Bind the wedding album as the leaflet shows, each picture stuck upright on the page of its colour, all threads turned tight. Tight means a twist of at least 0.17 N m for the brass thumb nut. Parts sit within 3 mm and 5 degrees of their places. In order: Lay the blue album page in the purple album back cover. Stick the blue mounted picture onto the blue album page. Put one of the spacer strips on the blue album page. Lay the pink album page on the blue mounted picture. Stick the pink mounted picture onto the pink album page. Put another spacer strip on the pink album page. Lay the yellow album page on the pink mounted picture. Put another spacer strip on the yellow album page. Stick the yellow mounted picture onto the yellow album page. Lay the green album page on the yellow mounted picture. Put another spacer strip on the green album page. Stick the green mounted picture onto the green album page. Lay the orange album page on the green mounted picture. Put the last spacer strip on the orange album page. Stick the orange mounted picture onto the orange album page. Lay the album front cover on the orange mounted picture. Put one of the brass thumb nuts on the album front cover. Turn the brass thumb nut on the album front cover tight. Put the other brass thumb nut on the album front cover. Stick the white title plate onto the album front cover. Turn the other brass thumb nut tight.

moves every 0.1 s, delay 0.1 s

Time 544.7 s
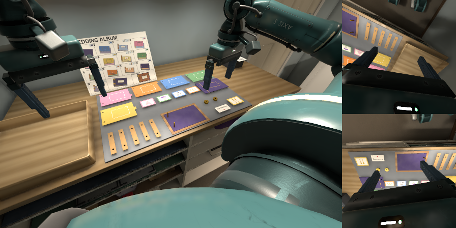C544 R541566356501600500421500439110e602531317 L446551310500600500421500439110e402506250 E462545

hold
R500503500e500503500 L500503500
R500510500e500510500 L500510500e500510500
R500517500e500517500 L500517500e500517500
R500521500e500519499 L500521500e500520500
R500520500e500520500 L500520500e500520500
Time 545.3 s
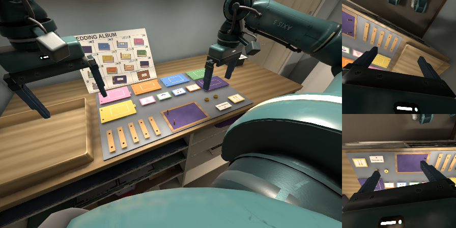C544 R541566356500600500421500439110e602530317 L446551310500600500421500439110e402505250 E462544

R500514500e500517500 L500514500e500515500
Re500508500 Le500507500
hold
hold
hold
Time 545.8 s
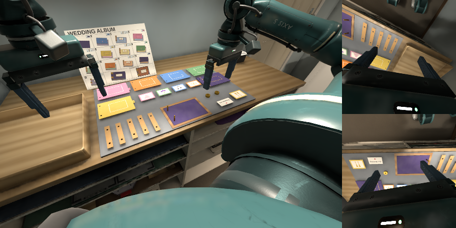C544 R541566356500600500421500439110e602531317 L446551310500600500421500439110e402506250 E462545

hold
B500499500
B501496498
B501491496
B501487495
B502483493
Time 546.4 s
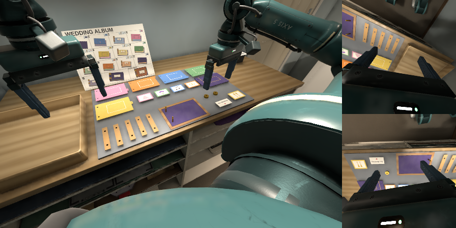C544 R541566356501600500421500439110e601531317 L446551310500600500421501439110e401506249 E462544

B503480491
B503476490
B503473489
B503470488
B503468487
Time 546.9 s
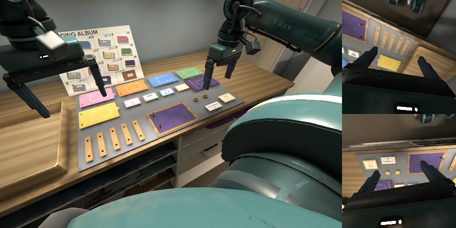C544 R541566356500600500421500439110e600531316 L446551310500600500421500439110e400506248 E462544

B504466486
B504465485
B504464484
B504463484
B504463485
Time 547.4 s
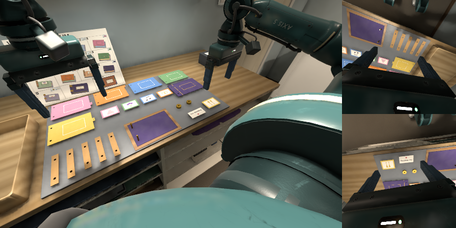C544 R541566356500600500421500439110e600531316 L446551310500600500421500439110e400506248 E462545

B504464485
B504465485
B504466486
B504467487
B503470487
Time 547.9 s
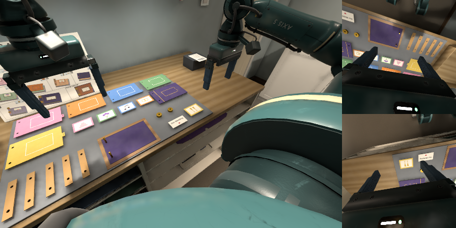C544 R541566356500600500421500439110e600531316 L446551310500600500421500439110e400506248 E462545

B503473488
B503476490
B502479492
B502483493
B502487494
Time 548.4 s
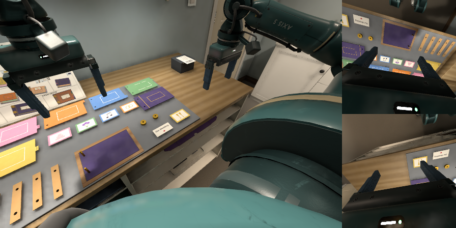C544 R541566356500600500421500439110e601531316 L446551310500600500421500439110e401506249 E462545

B501491496
B500495498
hold
hold
hold
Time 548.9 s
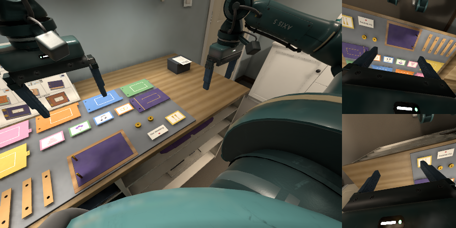C544 R541566356500600500421500439110e602531317 L446551310500600500421500439110e402506250 E462545

hold
hold
E507500
E529500
E561499
E591499
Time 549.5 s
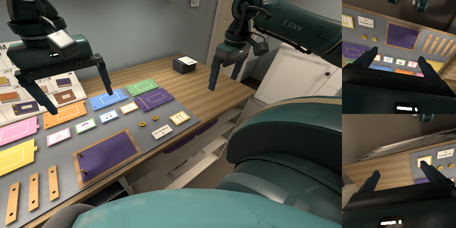C544 R549566353500600500417500444110e608531310 L451551314500600500417500445110e403506256 E466544

E609498
E608498
E588499
E555499
hold
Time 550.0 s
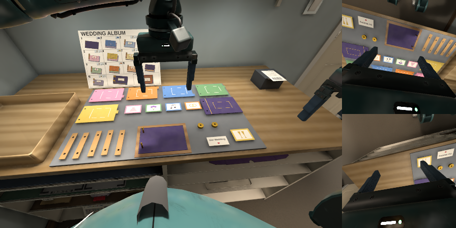C544 R604566310500600500400500494110e633531244 L500551326500600500400500495110e430506301 E497544

hold
hold
hold
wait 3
Re501509503
Re502515505
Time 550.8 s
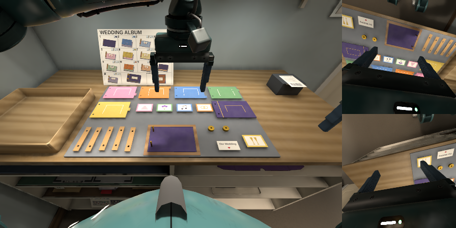C544 R609566304500600500400500500110e633531236 L506551326500600500400500500110e434506305 E500544

Re501513505
Re501507503
Re501504502
Re501503501
hold
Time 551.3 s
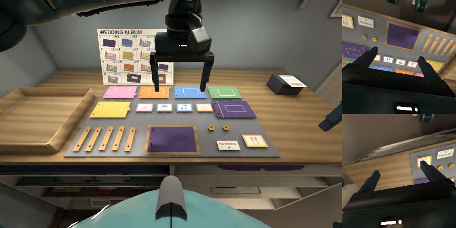C544 R609566304500600500400500500110e634536238 L506551326500600500400500500110e434506305 E500544

hold
Re500502502
hold
hold
Re500501500
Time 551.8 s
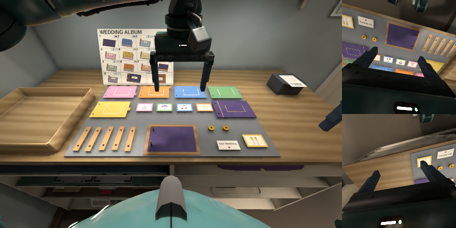C544 R609566304500600500400500500110e634537238 L506551326500600500400500500110e434506305 E500544

hold
hold
hold
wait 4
Re501497499
R500500500500501500460e500501501 L500500501500499500460
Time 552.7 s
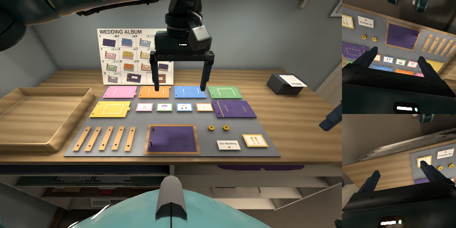C544 R609565304500600500400500500110e634537239 L506551326500600500400500500110e434506305 E500544

R496502505500505500460e500504506 L500503505500494500460
R492504511500511500460 L500507511500486500460
R484507522500520500460e496528535 L501513521500474500460
R477510532500530500461e493516541 L501520530500462500463
R472510539500537500500e491498542 L501522536500454500500
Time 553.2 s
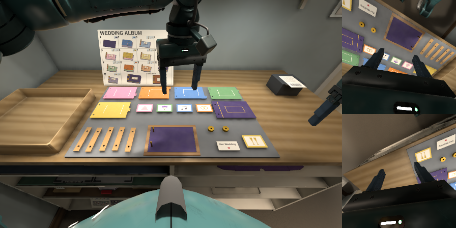C544 R604569311500600500403500523075e633545247 L506556333500600500405500470073e435507306 E500544

R470511541500540500500e490486539 L500524540500449500500
R469513542500541500500 L501526541500448500500
R469513543501542500500 L502525541501448499500
R468514542501542501500 L502524540502449497500
R469514542501541502500 L503523539503452494500
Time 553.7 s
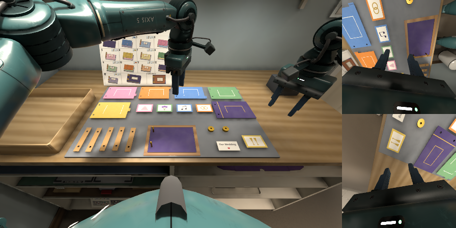C544 R587576334501600500447501585050e625544271 L507570355502600500472500404050e446515309 E500544

R468514543501541504500e481455527 L503521536504457491500e507510501
R467514543502541506500 L503518532505461489500e501512503
R467513547504548510500 L503515529507465488500
R469512545505543512500 L503515530507467487500
R472512539506537514500 L503514529507468486500
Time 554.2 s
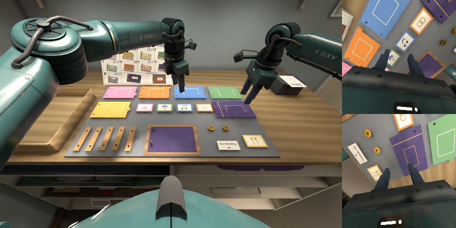C544 R570582357492600505522497598050e613534288 L509579374516598514548505412050e450522311 E500544

R473511536507534514500 L503514528508469487500
R473510536508533514500 L502514528508468487500
R474510537508532514500 L501514528507468487500
R476510537507532514500 L501513528507469487500
R476510537507533514500 L501513527507469487500
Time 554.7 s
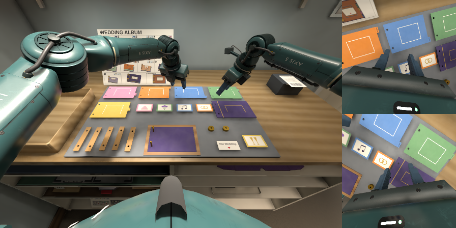C544 R555587378478593529577499564050e605539296 L510587390524589539590495457050e448527312 E500544

R476510537507533514500 L500511524507472489500
R477510535507532513500 L500509520506477491500
R481509531507528512500 L500506514504484493500
R484508526506524510500 L500503508502491496500
R489506518504517507500 L500501504501496498500
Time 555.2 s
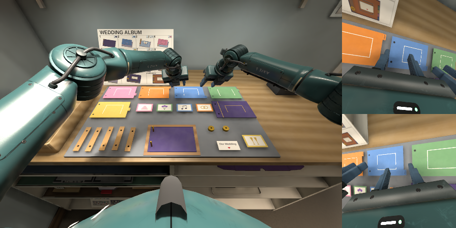C544 R543592397481583552598515513050e593544303 L510592400518581556598480497050e455532312 E500544

R493504511502510505500
R498502505501505503500
hold
hold
hold
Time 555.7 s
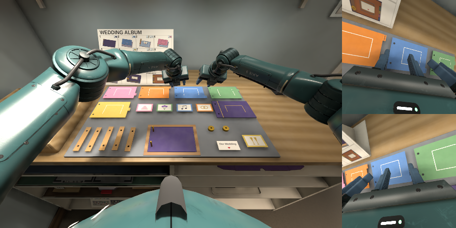C544 R540593401483580557598521500050e588546306 L510593401518580557598479499050e455533312 E500544

hold
R499509500 L501508499500499500500
R498519500 L501516499
R498524501 L502521500
R498522501 L502520500
R498517500500499500500 L502516499
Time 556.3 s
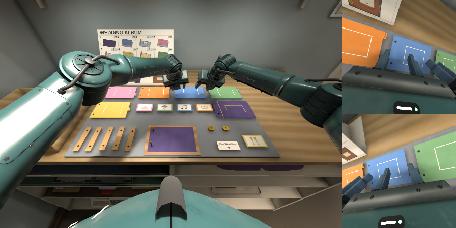C544 R539599401483580557598521500050e588549306 L511598401517580557598479500050e457536312 E500544

R498511500 L501511500
R497506500 L503506500
R495502500 L505502500
R495500500 L505500500
R495498500 L505499499
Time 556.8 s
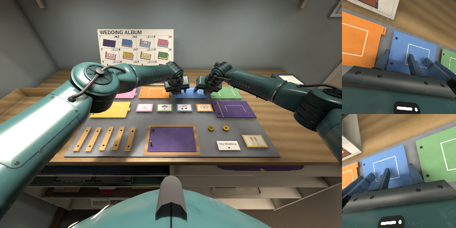C544 R538605401483580557598521500050e586552306 L512604401517580557598479500050e459540311 E500544

R494493500 L505493499
R494485499 L505485498
R493476494 L503477494
R491471488 L502472488
R488478475 L499478475e473466501
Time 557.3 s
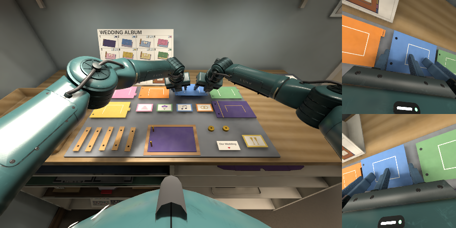C544 R538599400484581557598520500050e587549306 L512598400516580557598480500050e458536311 E500544

R484489463 L495490463
R482496457500499501500 L493498455e465470496
R481499453 L492500451e468475495
R481501451 L493500450
R481501451 L493500450
